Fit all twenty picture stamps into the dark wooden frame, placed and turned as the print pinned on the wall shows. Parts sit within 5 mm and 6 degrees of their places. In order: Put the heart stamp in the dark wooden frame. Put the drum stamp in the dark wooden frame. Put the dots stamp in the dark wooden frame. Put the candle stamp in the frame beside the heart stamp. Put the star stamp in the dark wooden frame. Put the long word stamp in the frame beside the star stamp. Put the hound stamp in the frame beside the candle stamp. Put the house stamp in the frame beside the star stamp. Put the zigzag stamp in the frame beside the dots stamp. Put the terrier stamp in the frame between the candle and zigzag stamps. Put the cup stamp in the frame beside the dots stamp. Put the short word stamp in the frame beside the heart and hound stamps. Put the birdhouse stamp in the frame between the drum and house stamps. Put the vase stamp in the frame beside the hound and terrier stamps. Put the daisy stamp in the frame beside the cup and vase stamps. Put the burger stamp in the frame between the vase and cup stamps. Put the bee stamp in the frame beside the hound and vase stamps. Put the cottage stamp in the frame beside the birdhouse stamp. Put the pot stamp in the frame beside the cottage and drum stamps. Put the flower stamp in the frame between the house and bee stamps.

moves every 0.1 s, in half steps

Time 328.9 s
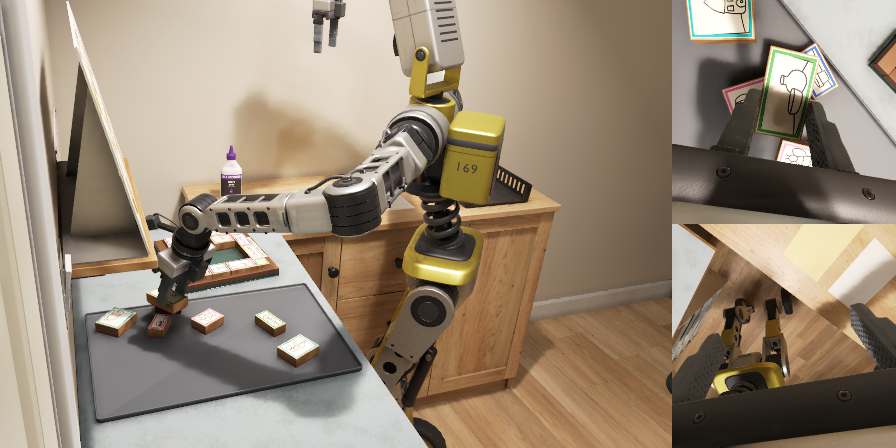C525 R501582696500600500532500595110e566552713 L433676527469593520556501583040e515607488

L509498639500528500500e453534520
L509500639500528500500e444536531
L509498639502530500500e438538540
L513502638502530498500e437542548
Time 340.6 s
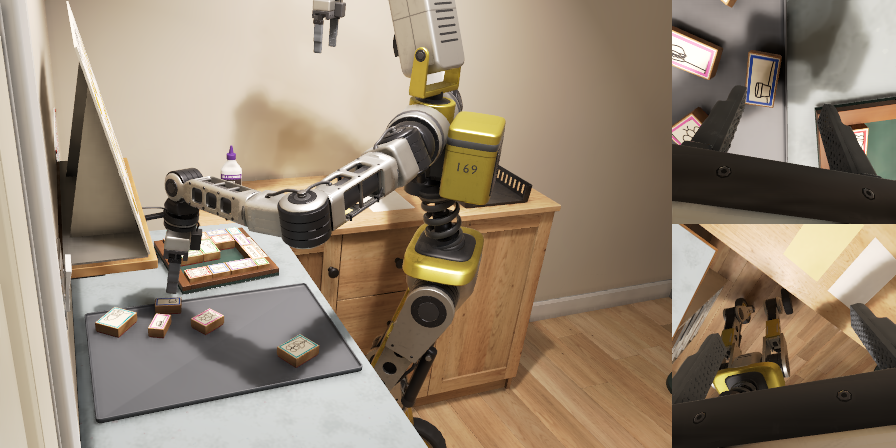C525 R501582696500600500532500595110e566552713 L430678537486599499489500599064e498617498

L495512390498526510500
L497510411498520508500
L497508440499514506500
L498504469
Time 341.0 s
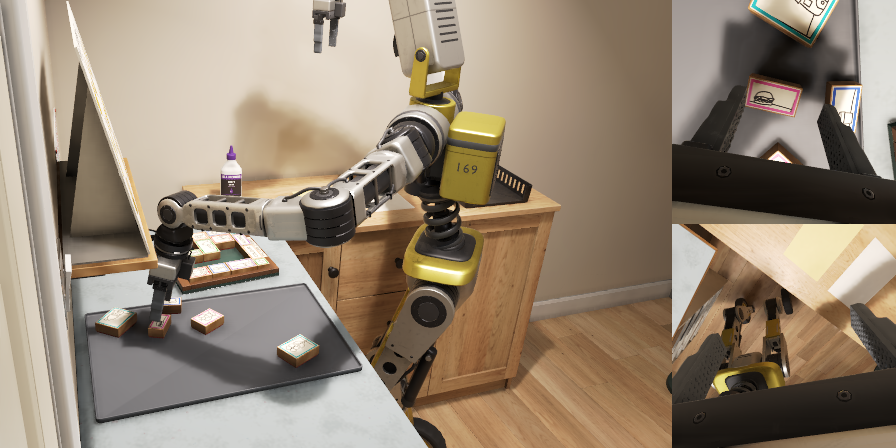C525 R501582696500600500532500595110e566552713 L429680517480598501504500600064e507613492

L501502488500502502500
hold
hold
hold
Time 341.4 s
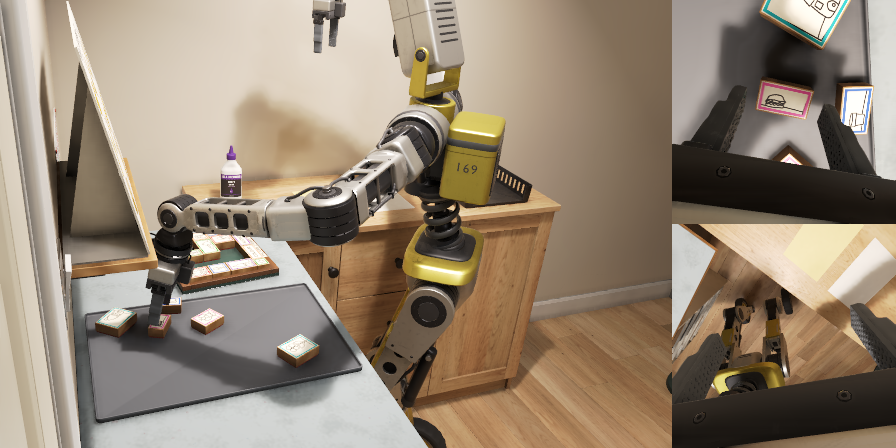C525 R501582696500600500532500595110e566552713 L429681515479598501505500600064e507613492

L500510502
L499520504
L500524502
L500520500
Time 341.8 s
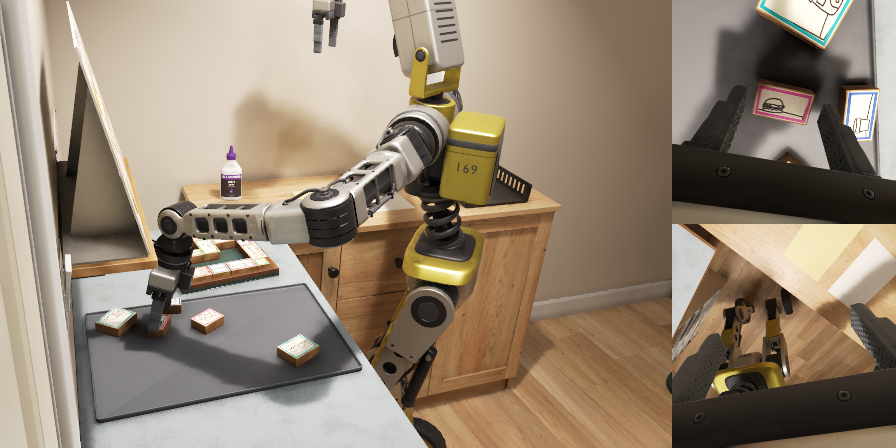C525 R501582696500600500532500595110e566552713 L429685516479598501505500600064e507614492

L500512500
hold
hold
L500500500500500498478
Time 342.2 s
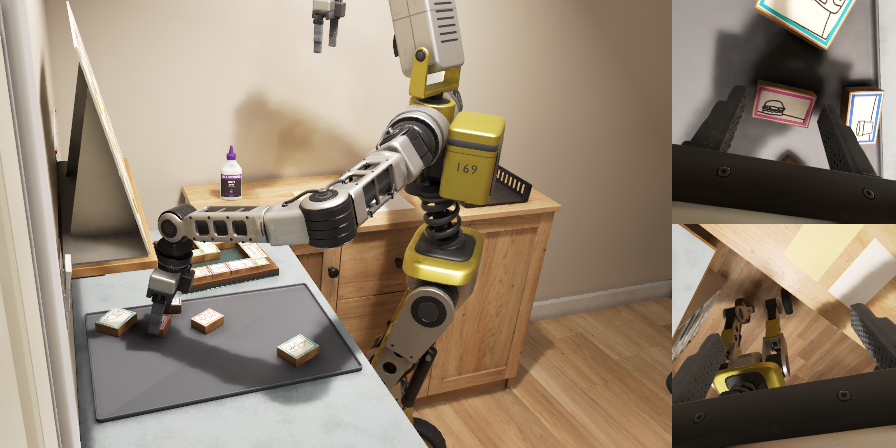C525 R501582696500600500532500595110e566552713 L429686516479598501505500600060e507614492

hold
hold
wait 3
L500482500
L500466502
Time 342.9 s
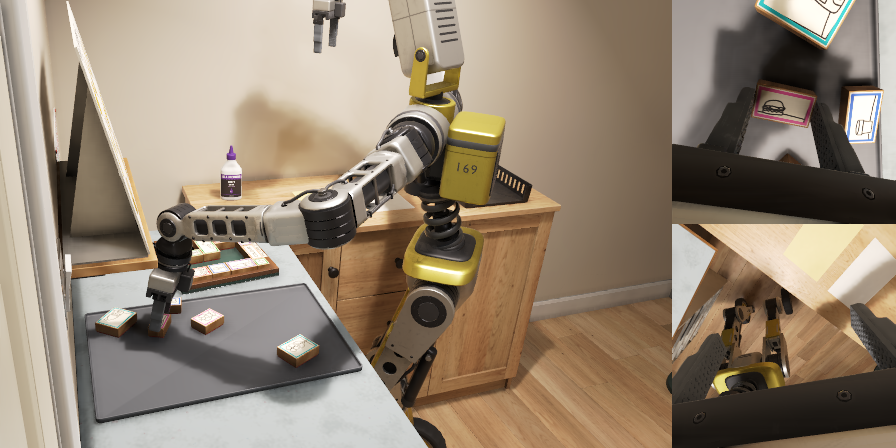C525 R501582696500600500532500595110e566552713 L429684516480598501505500600051e507614492

L501462506
L501466515500498500500
L498472538500492500500
L498480567500486500500
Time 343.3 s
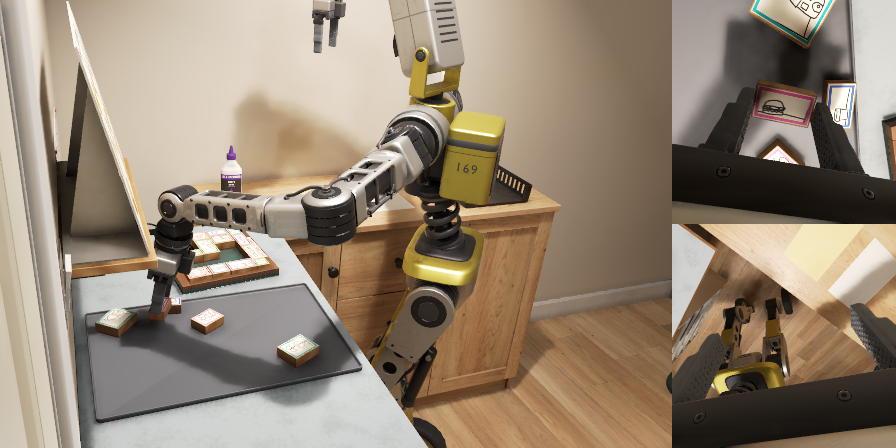C525 R501582696500600500532500595110e566552713 L429677520479598500502500600051e506613492

L496492595500480500500e462512525
L496498614500476500500e449524538
L496500622500476500500e443528547
L498502622500476500500e438530558
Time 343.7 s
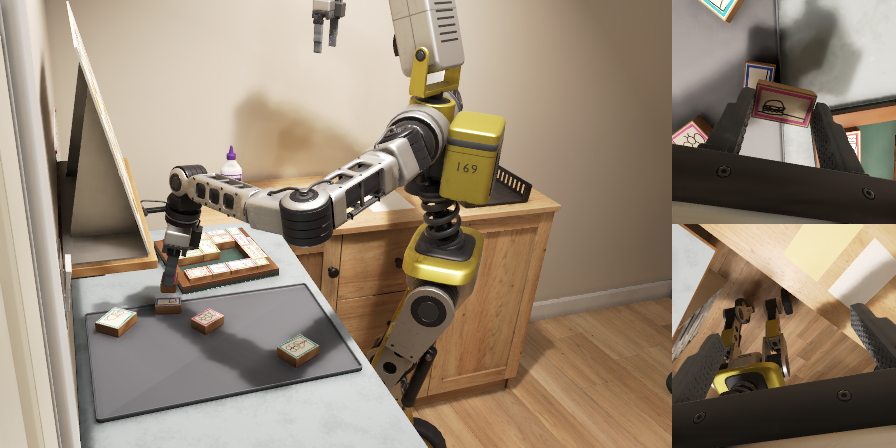C525 R501582696500600500532500595110e566552713 L428676544480598497486500599051e496618500

L494498622500476500500
L497500620502474500500
L497502620500474500500
L497502620500476500500
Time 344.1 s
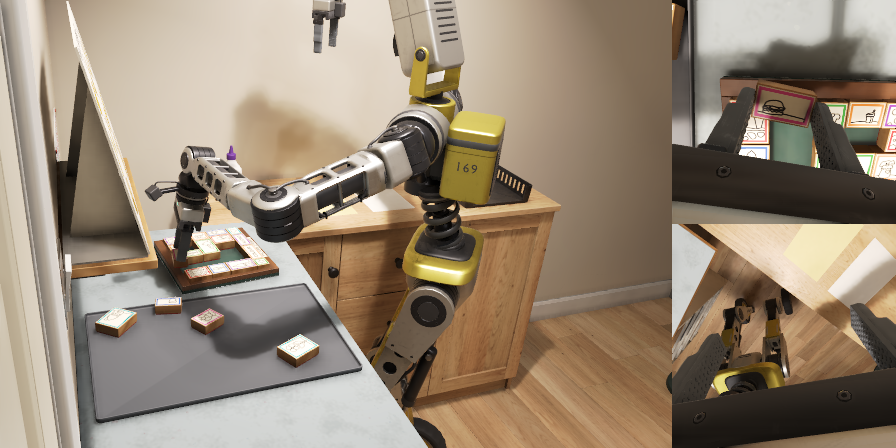C525 R501582696500600500532500595110e566552713 L428676571481598493467500594051e482624517

L496502614500478500500
L497504600500480500500
L499506573502484502500
L499508545502490502500
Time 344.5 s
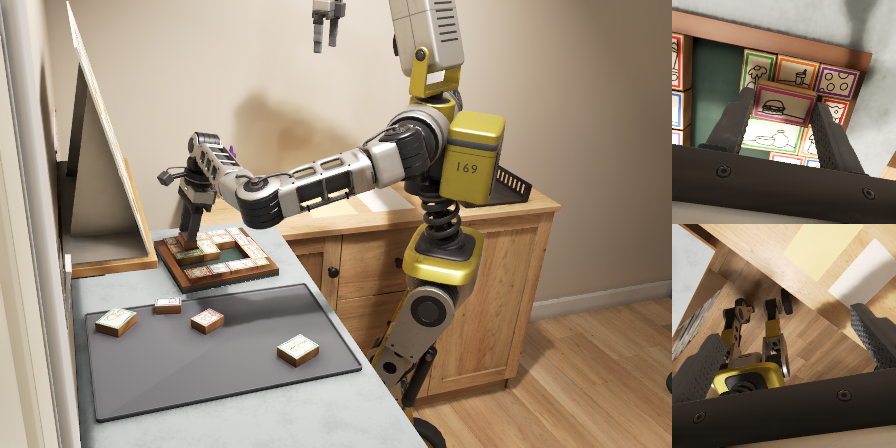C525 R501582696500600500532500595110e566552713 L427677592481598490453500588051e475628536

L500506518
L499504504
hold
hold
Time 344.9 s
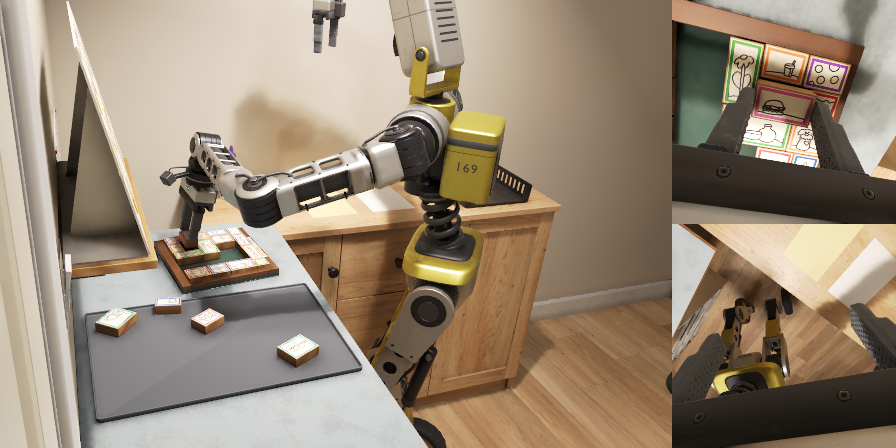C525 R501582696500600500532500595110e566552713 L427678595481598490452500588051e474628538

L500500500
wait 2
L502502500
L502506500
L500514500
L500518500
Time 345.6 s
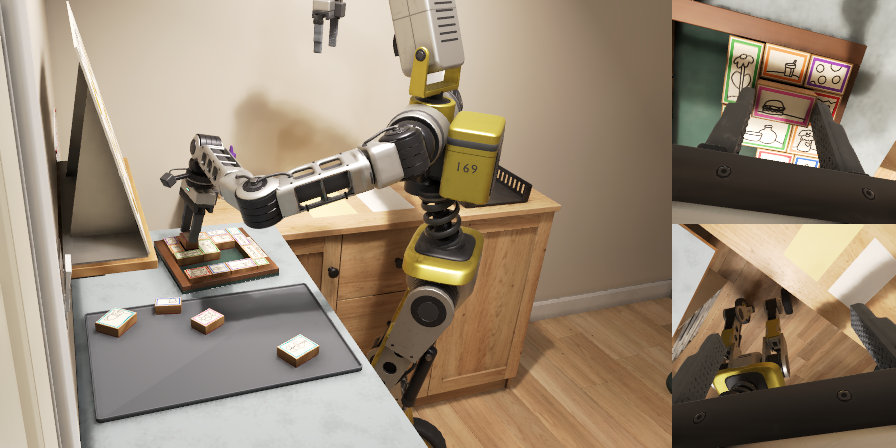C525 R501582696500600500532500595110e566552713 L427679595481598490452500588051e475629538

L500520500
L500520500
L500514502
L500506502
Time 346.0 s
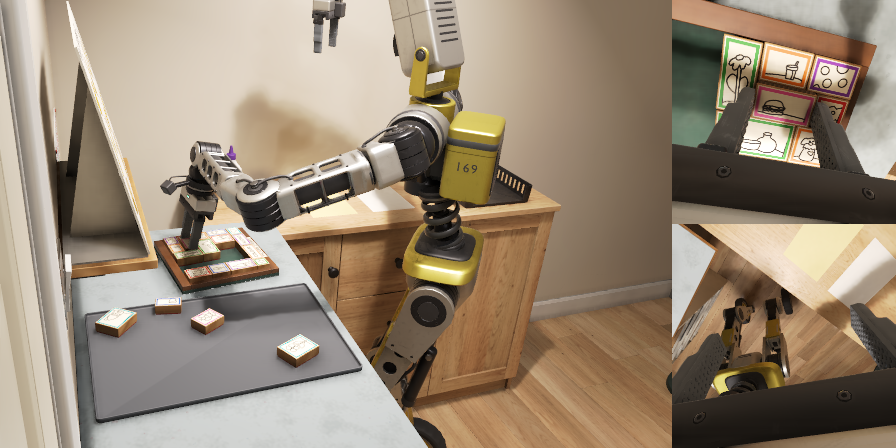C525 R501582696500600500532500595110e566552713 L427683595481598490452500588051e475630539

L500502500
hold
hold
L500500500500498500510
L500500500500498500509
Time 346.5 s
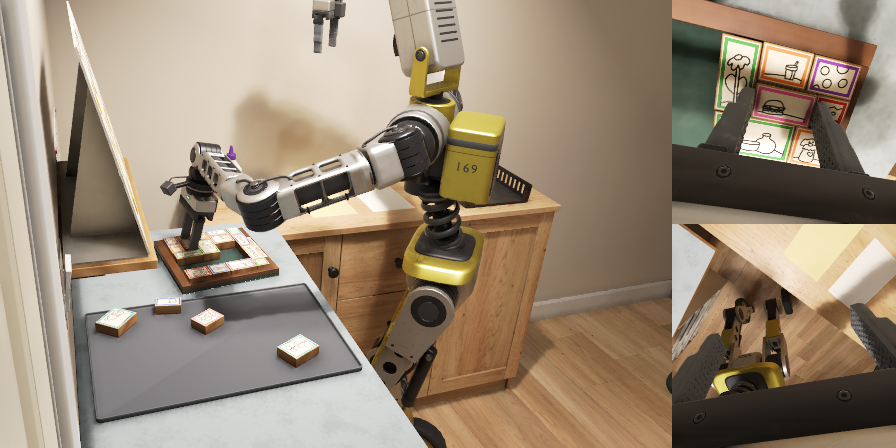C525 R501582696500600500532500595110e566552713 L427683595481598490451500587061e475630539

hold
hold
L500498500
L500486500
L500474498500502500500
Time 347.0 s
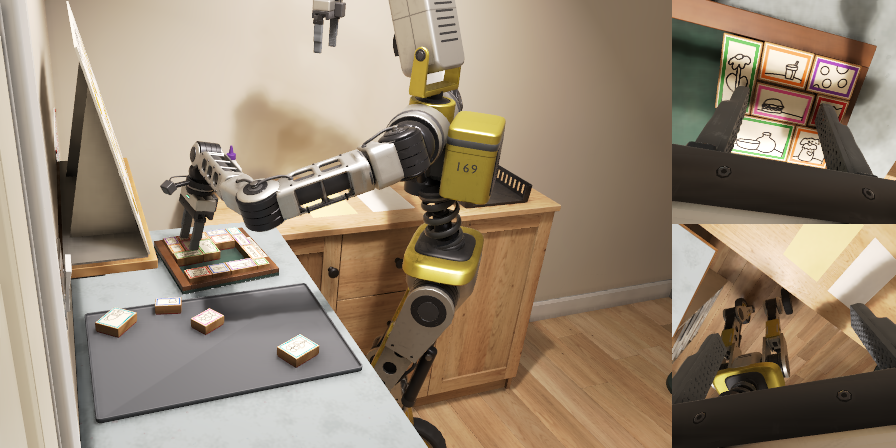C525 R501582696500600500532500595110e566552713 L427682595481598490451500587060e475630539

L505470487500506498500
L511472470501512496504
L519478441501526494500
L530486410504540493500
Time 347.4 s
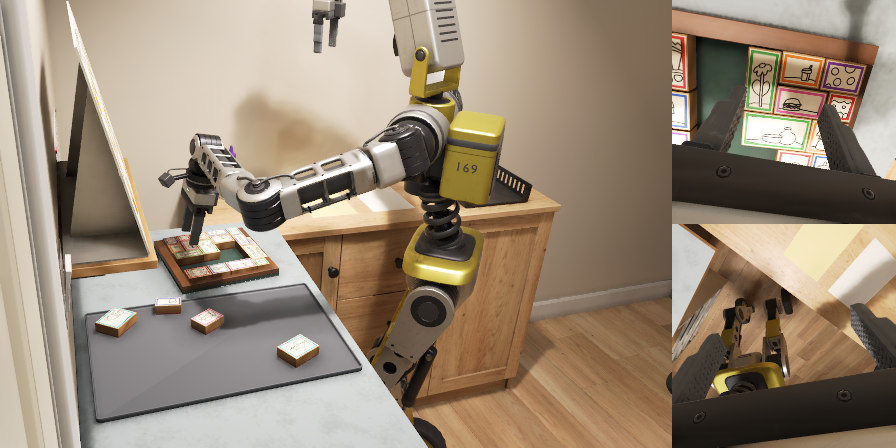C525 R501582696500600500532500595110e566552713 L430676588483598492461500592064e477627530

L539494388504550491500
L543498376502556490500
L543500374500556490500
L543502374498556489500
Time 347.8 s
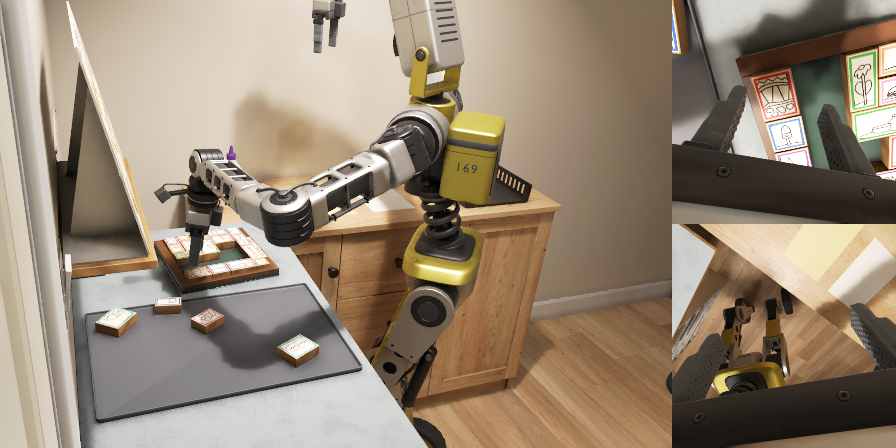C525 R501582696500600500532500595110e566552713 L438675561488599500500500600064e491621506

L542508372498558489500
L541516374498558489500
L540522382496554489500
L535522393496548491500
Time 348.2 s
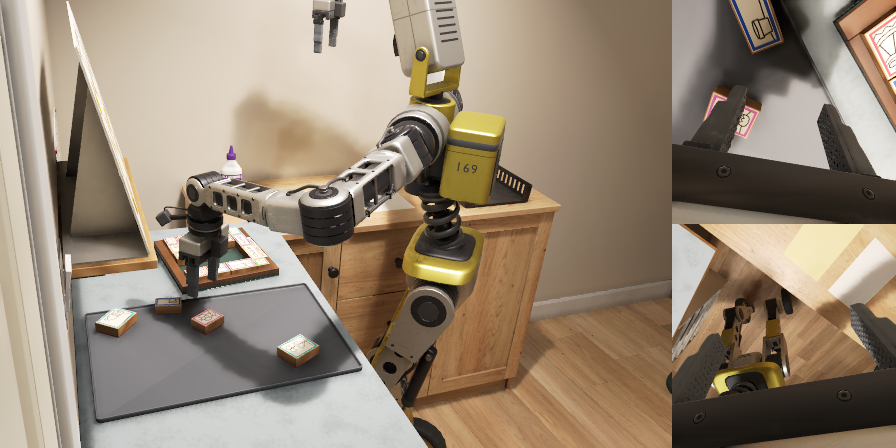C525 R501582696500600500532500595110e566552713 L447678534497600502542500591064e507612492

L525518422495534493500
L516510452497522497500
L509506479
hold
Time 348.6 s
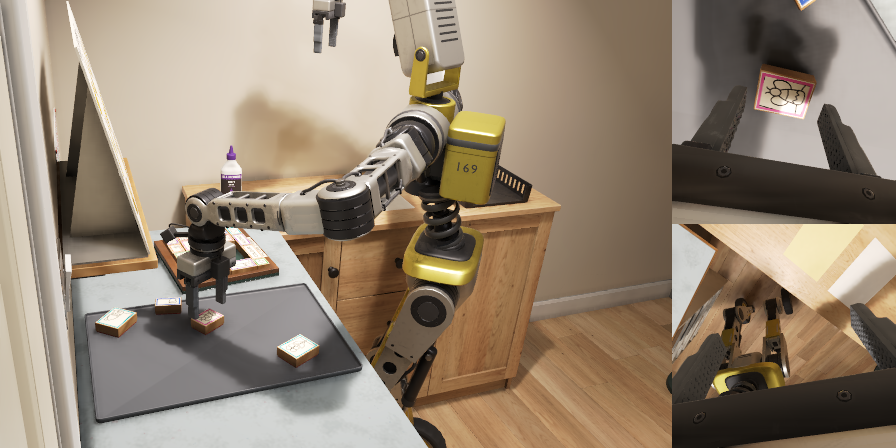C525 R501582696500600500532500595110e566552713 L451681522499600500558500582064e513608489

hold
hold
L498510500
L498520500
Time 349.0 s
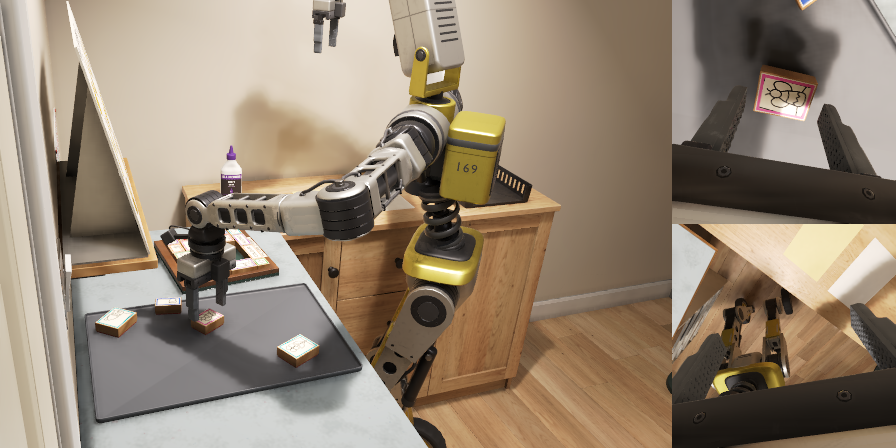C525 R501582696500600500532500595110e566552713 L451683522500600500558500582064e513609489

L500522500
L500518502
L500510500
L500504500
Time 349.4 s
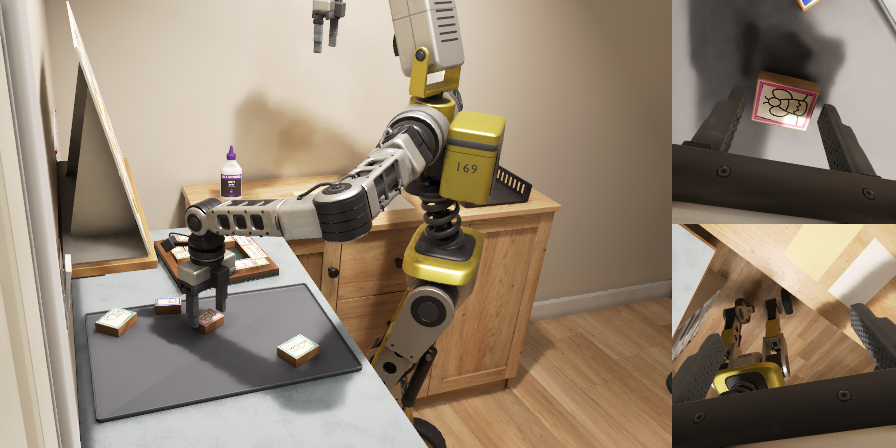C525 R501582696500600500532500595110e566552713 L451686522500600500558500582064e512610489

hold
L500500500500500500478
hold
hold
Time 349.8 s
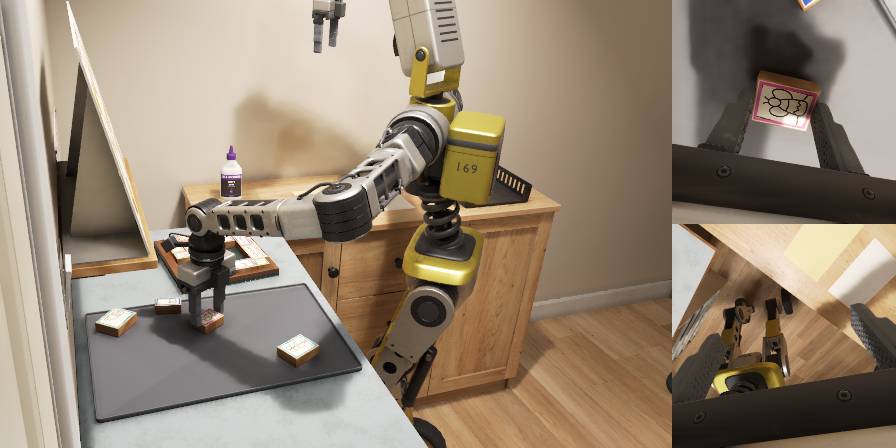C525 R501582696500600500532500595110e566552713 L451686522500600500558500582051e512610489

hold
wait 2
L500482500
L500466502
L501462506
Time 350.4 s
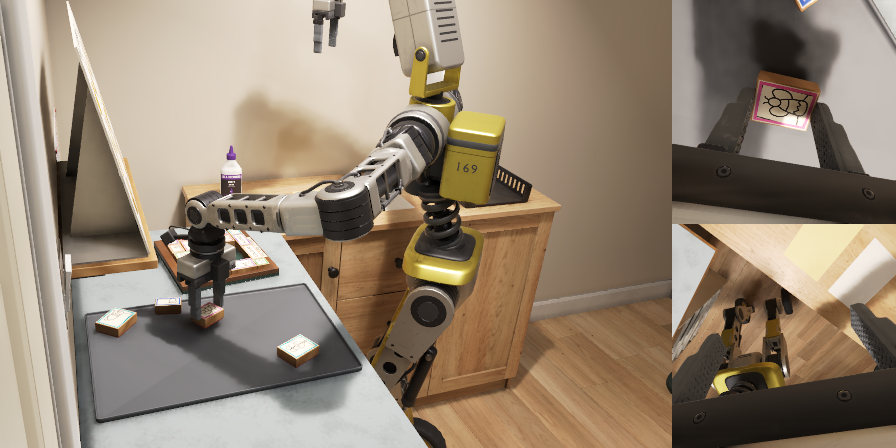C525 R501582696500600500532500595110e566552713 L451681522499600500558500582051e513609489

L501466516500504498500
L499472545500508500500
L497482579500514500500
L497492610500520500500
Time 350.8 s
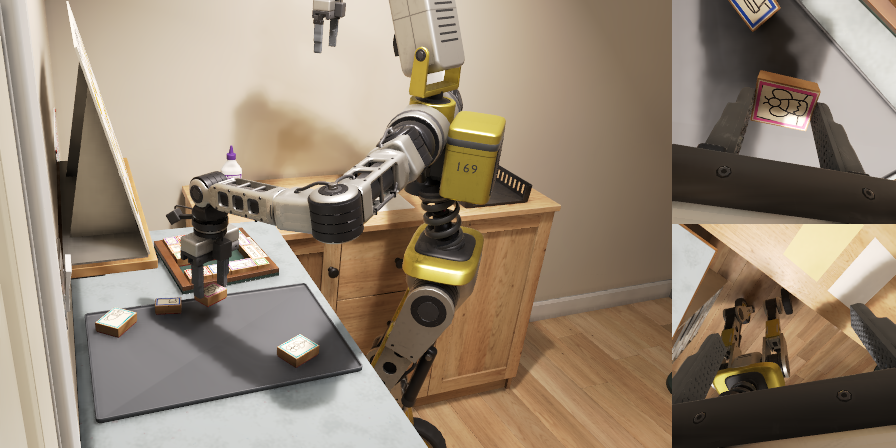C525 R501582696500600500532500595110e566552713 L451676535500600500564500577051e509611490

L497498630500522500500e431538544
L499500639500524500500
L496498640500524500500
L499502639500524500500
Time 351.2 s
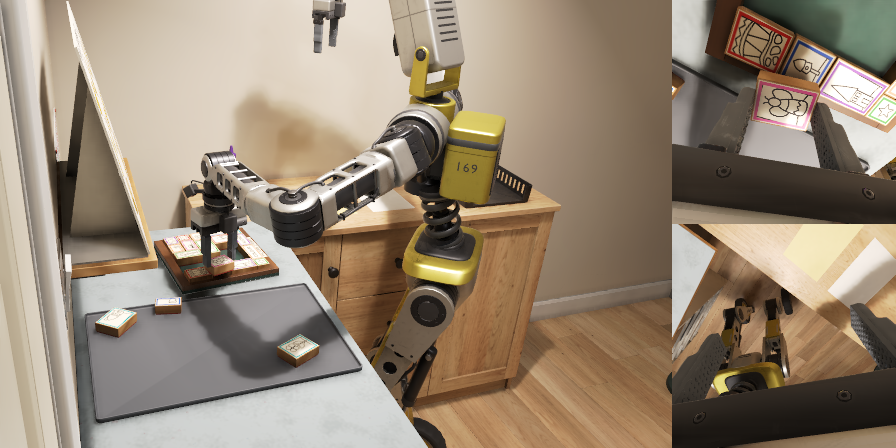C525 R501582696500600500532500595110e566552713 L451676566500600500577500564051e493620503

L497502636500524500500
L498504631502522500500
L498504616502520500500
L498506584500514500500
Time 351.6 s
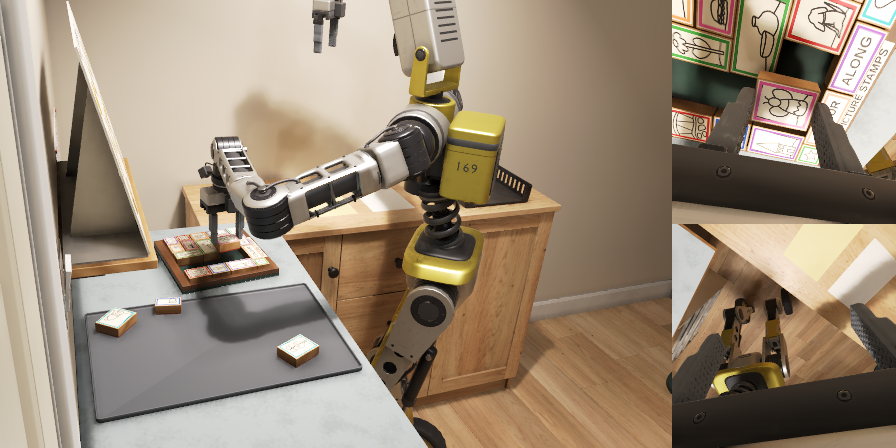C525 R501582696500600500532500595110e566552713 L451677592500600500586500551051e479627524

L499506551500508500500
L501506523502504500500
L501504506
hold
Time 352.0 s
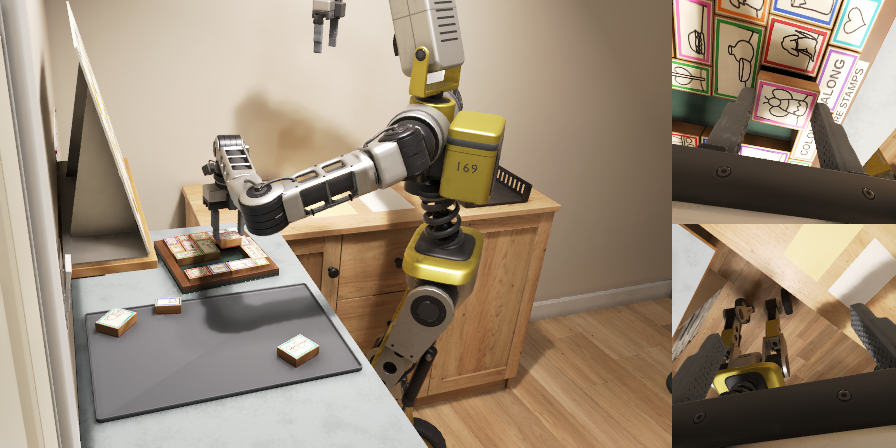C525 R501582696500600500532500595110e566552713 L451678597500600500587500549051e477628530

hold
L500504498
L500508498
L498514498
L498518500
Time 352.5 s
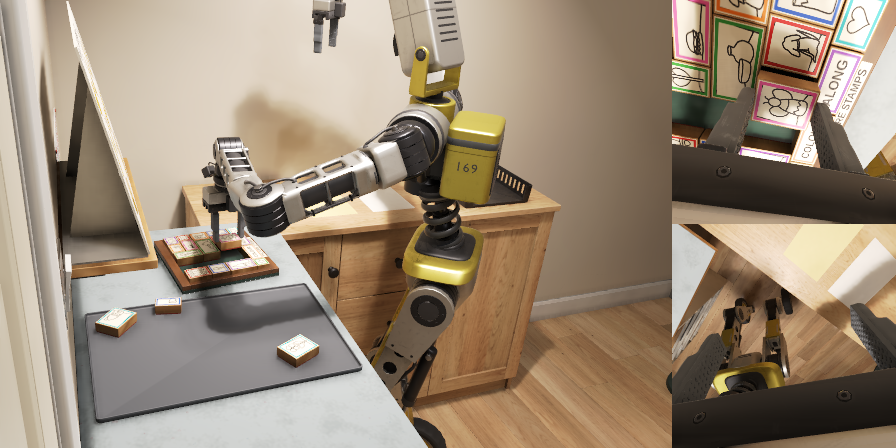C525 R501582696500600500532500595110e566552713 L451680597500600500587500549051e478629530

L500520502
L500518502
L498514502
hold
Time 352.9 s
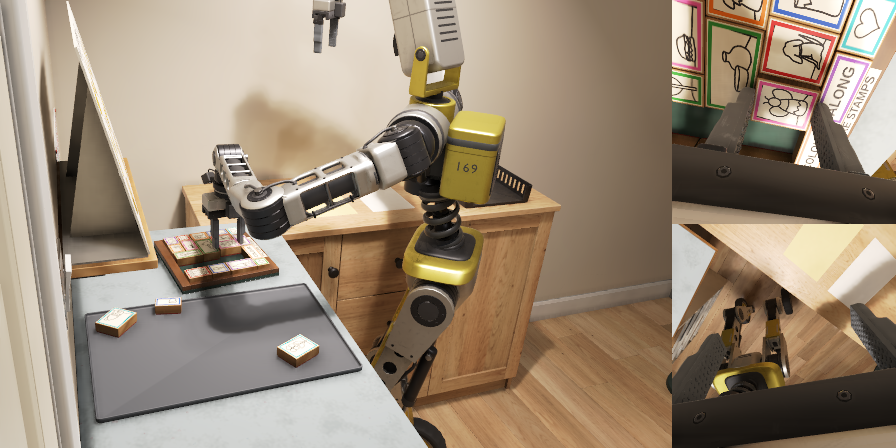C525 R501582696500600500532500595110e566552713 L450684597500600500587500549051e478630530

L500502500
hold
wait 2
L500500500500500500510
L500500500500500500509
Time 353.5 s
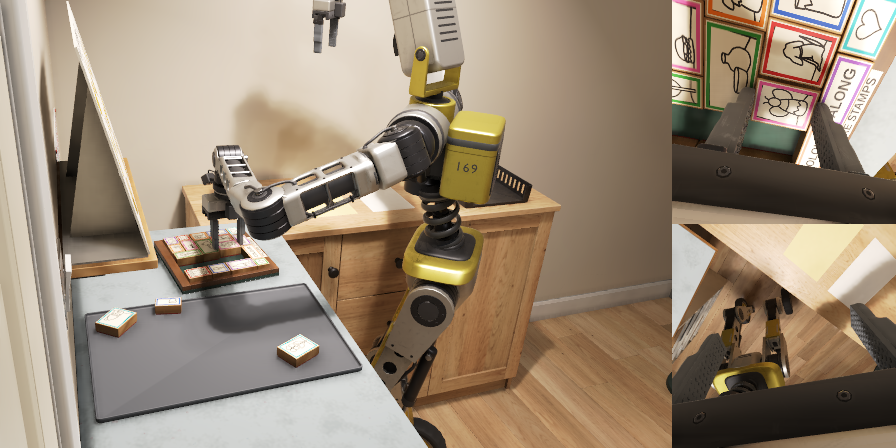C525 R501582696500600500532500595110e566552713 L450684597500600500587500549052e478631530

hold
hold
L500492500
L500480500
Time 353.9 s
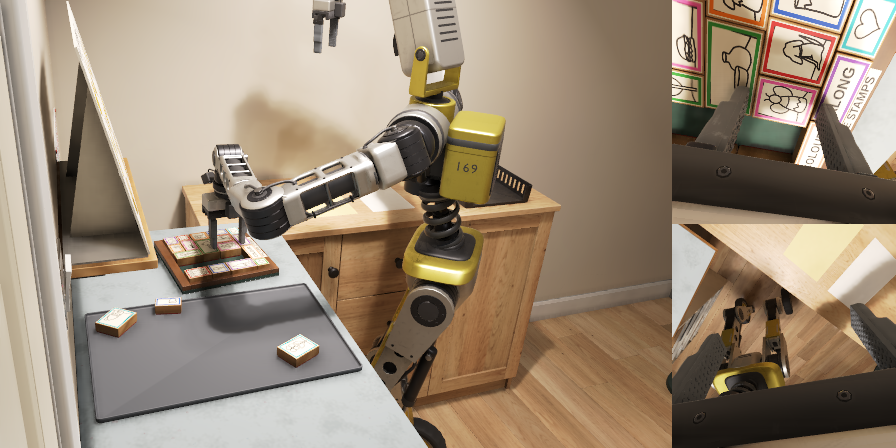C525 R501582696500600500532500595110e566552713 L450683597500600500587500549060e478630530

L497472495500498500500
L491470484502496502500
L478474458507490506514
L462482428513482507500
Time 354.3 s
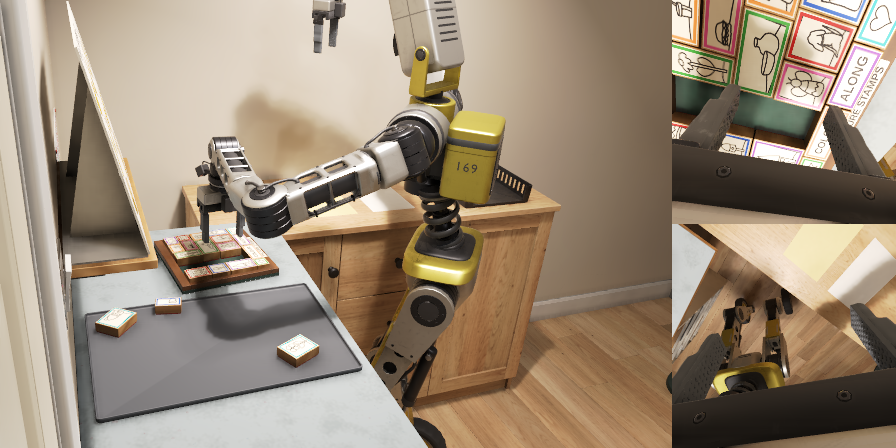C525 R501582696500600500532500595110e566552713 L447677591497600504584500554074e479628526

L449490405514474509500
L442496391517470514500
L439500385517470516500
L438500380517470516500
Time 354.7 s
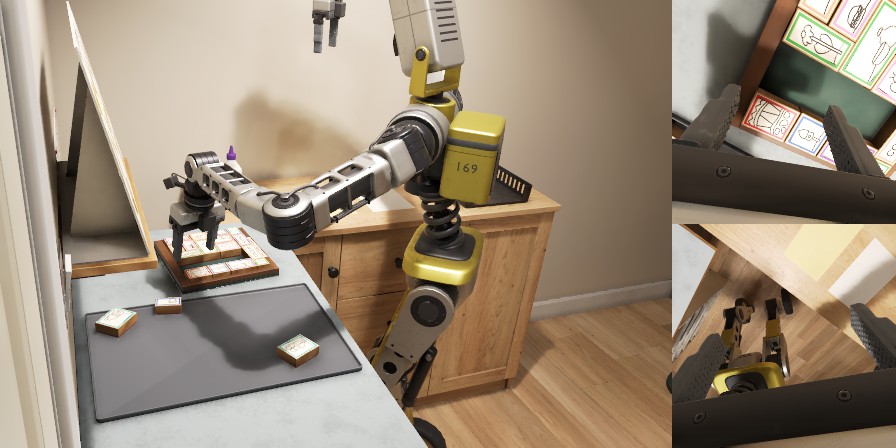C525 R501582696500600500532500595110e566552713 L433676566485598515570500571074e490623508

L437500382517468518500
L437500382514468519500
L437504382512470519500
L437508382512470521500
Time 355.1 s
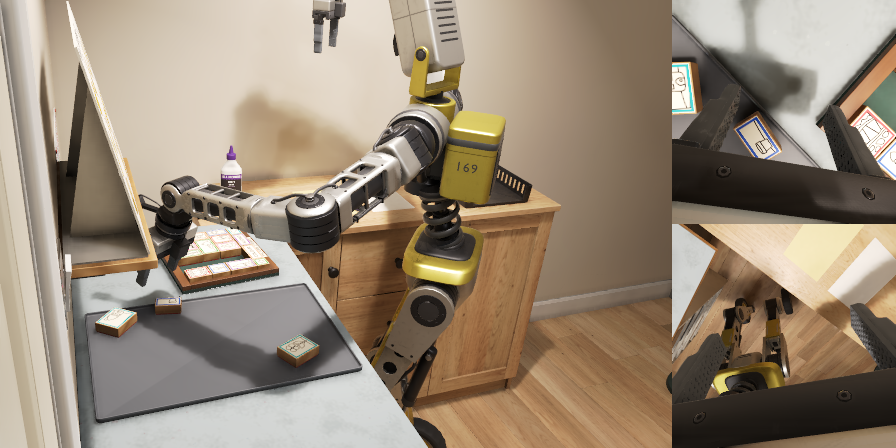C525 R501582696500600500532500595110e566552713 L419676540467592520552500586074e500619497

L440512387510470521500
L445516394508470520500
L455514415507476516500
L469510444504484511500
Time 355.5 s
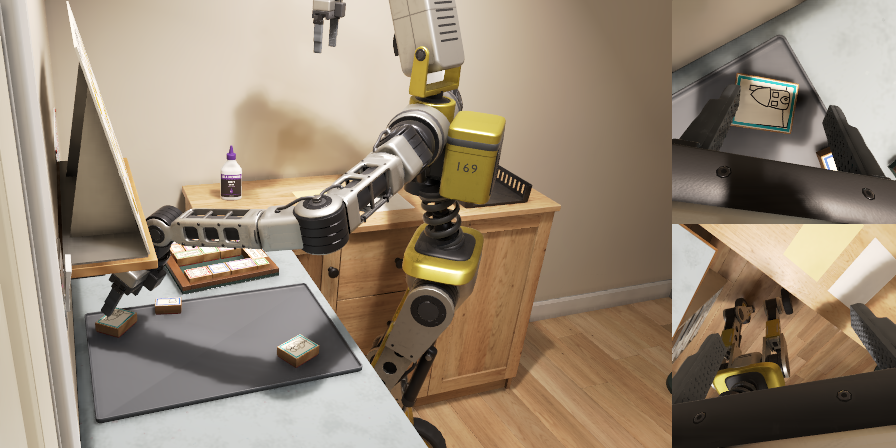C525 R501582696500600500532500595110e566552713 L408679519452586518534499594074e504618495

L484506472501492506500
L494502490
hold
hold
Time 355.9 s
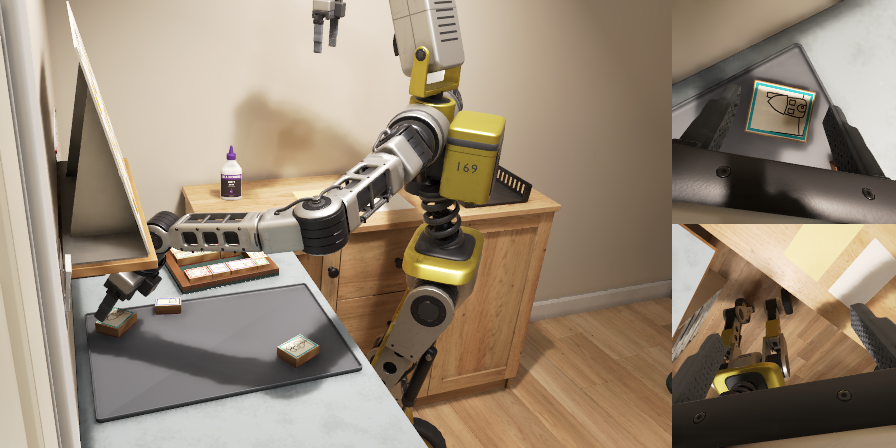C525 R501582696500600500532500595110e566552713 L407680517450585517532500595074e504618495

L502514500e500498500
L502526500e498500502
L500528500
L502524502
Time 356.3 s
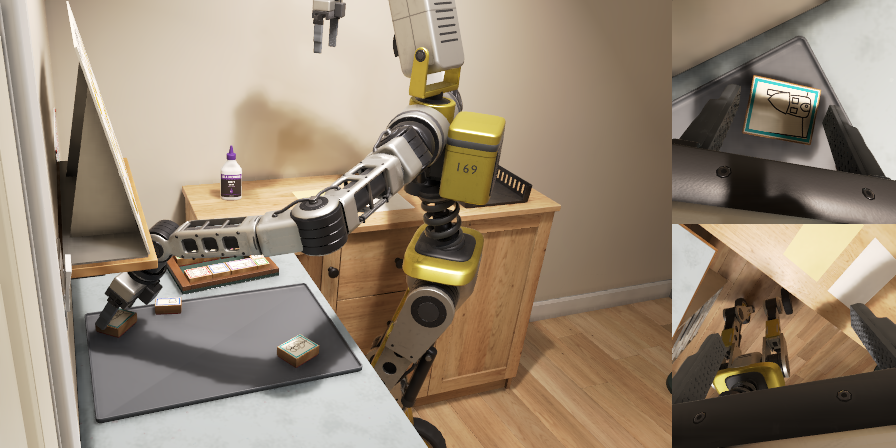C525 R501582696500600500532500595110e566552713 L407685517450585517532500595074e503619495

L502516500
hold
hold
L500500500500500500478
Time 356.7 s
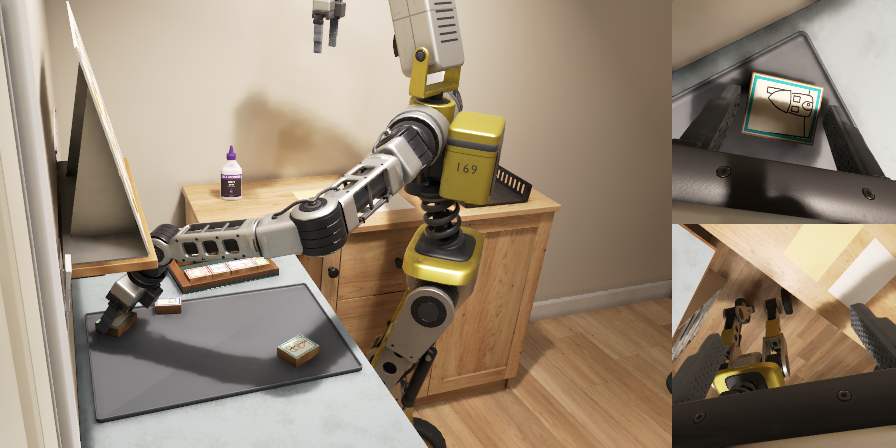C525 R501582696500600500532500595110e566552713 L407686517450585517532500595073e503620495

hold
hold
hold
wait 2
L500482500
